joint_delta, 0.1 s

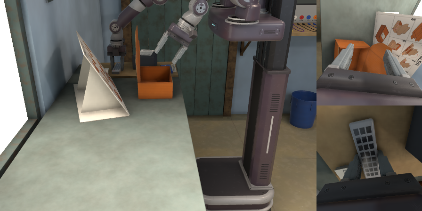R joints 1 97 -11 45 0 48 -87, 612 -194 25, 2 0 -100, -100 6 -2, 41. L joints 7 -3 58 125 1 -33 -90, 362 226 212, 55 7 -83, 82 12 56, 75. Torso joints 823. Base. Camera 403 1476 574, -1 -91 -42, -100 1 -1

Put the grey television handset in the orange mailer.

R500470504532500493500495 L500500501500500499500500 B500500500
